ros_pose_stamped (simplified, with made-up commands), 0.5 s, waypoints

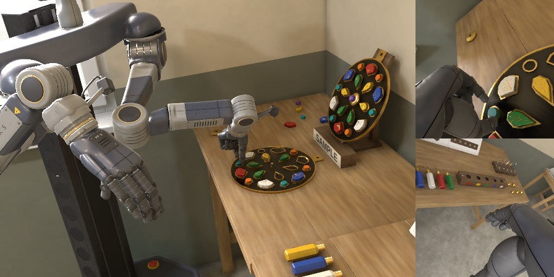R 478 -350 314, 0 0 -100, 100 0 0, 96, tips 15 -12 123, 21 106 124, 4 106 125, -13 107 122, -28 104 102. L 343 246 36, 0 0 -100, 78 -63 0, 13, tips 15 -27 124, 15 -67 125, 6 -44 65, -10 -42 57, -22 -41 52. Base. Camera 969 -790 752, -51 72 -47, 84 52 -12
right_pose: {position: {x: 0.4779, y: -0.3504, z: 0.3135}, orientation: {x: -0.707, y: -0.707, z: -0.001, w: 0.002}}
right_gripper: {position: 0.0960}
right_thumb: {thumb_x: 0.0149, thumb_y: -0.0120, thumb_z: 0.1231}
right_index: {index_x: 0.0211, index_y: 0.1056, index_z: 0.1242}
right_middle: {middle_x: 0.0039, middle_y: 0.1063, middle_z: 0.1253}
right_ring: {ring_x: -0.0125, ring_y: 0.1067, ring_z: 0.1216}
right_little: {little_x: -0.0281, little_y: 0.1044, little_z: 0.1022}
left_pose: {position: {x: 0.3429, y: 0.2465, z: 0.0360}, orientation: {x: -0.902, y: -0.431, z: 0.001, w: 0.001}}
left_gripper: {position: 0.0133}
left_thumb: {thumb_x: 0.0147, thumb_y: -0.0275, thumb_z: 0.1243}
left_index: {index_x: 0.0153, index_y: -0.0672, index_z: 0.1251}
left_middle: {middle_x: 0.0064, middle_y: -0.0443, middle_z: 0.0647}
left_ring: {ring_x: -0.0099, ring_y: -0.0418, ring_z: 0.0575}
left_little: {little_x: -0.0219, little_y: -0.0407, little_z: 0.0521}
base: {forward: 0.0000, left: 0.0000, turn_left: 0.000}

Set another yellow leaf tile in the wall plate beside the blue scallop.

right_pose: {position: {x: 0.4779, y: -0.3502, z: 0.3135}, orientation: {x: -0.707, y: -0.707, z: -0.001, w: 0.001}}
left_pose: {position: {x: 0.2894, y: 0.4217, z: 0.0566}, orientation: {x: -0.798, y: -0.603, z: 0.000, w: 0.000}}
left_gripper: {position: 0.0173}
left_thumb: {thumb_x: 0.0148, thumb_y: -0.0251, thumb_z: 0.1242}
left_index: {index_x: 0.0150, index_y: -0.0684, index_z: 0.1251}
left_middle: {middle_x: 0.0065, middle_y: -0.0444, middle_z: 0.0731}
left_ring: {ring_x: -0.0098, ring_y: -0.0408, ring_z: 0.0656}
left_little: {little_x: -0.0214, little_y: -0.0391, little_z: 0.0589}
base: {forward: 0.0001, left: -0.0001, turn_left: -0.001}
